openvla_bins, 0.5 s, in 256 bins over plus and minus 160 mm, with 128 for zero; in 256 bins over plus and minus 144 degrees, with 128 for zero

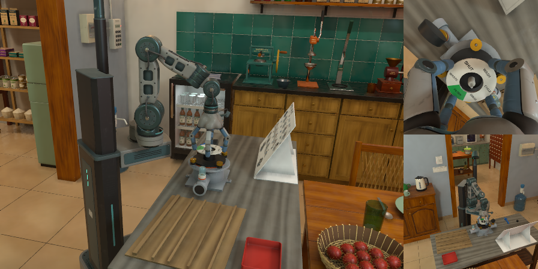R 32 56 1490, -3 94 34, -12 33 -94, 105, tips 0 -61 157, 63 0 158, 0 63 158, -61 0 158. Base. Camera 705, 3 -94 -34

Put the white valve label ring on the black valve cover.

128 138 131 128 128 128 143 128 128 128 127 128 128 128 128 128 127 128 128 128 128 128
